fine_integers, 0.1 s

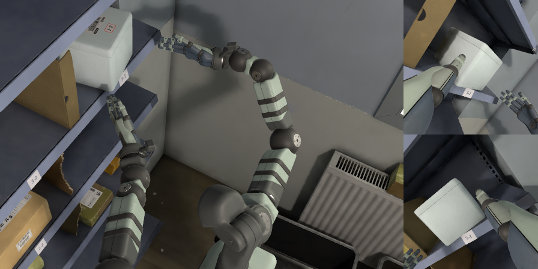R 456 -469 669, 37 93 3, 93 -37 5, 22, tips 46 87 63, 22 118 84, 4 125 90, -15 122 82. L 440 -270 666, -2 -100 0, -99 2 -11, 23, tips 46 -88 62, 22 -118 84, 3 -128 85, -15 -121 82. Camera 2 474 1715, 20 -57 -80, -88 -46 10
45596,-46856,66912,-14419,-10284,-15338,2227,4626,8695,6256,2190,11820,8442,399,12544,8996,-1493,12201,8154,44044,-26971,66627,11424,-13035,12752,2310,4583,-8775,6219,2193,-11840,8420,316,-12849,8538,-1483,-12142,8168

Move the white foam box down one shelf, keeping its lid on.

45569,-46918,69002,-14414,-10273,-15352,2304,4628,8691,6258,2211,12035,8132,395,12921,8526,-1490,12197,8159,44017,-27025,68639,11424,-13039,12756,2401,4691,-8705,6227,2212,-12042,8124,319,-12853,8532,-1492,-12145,8162
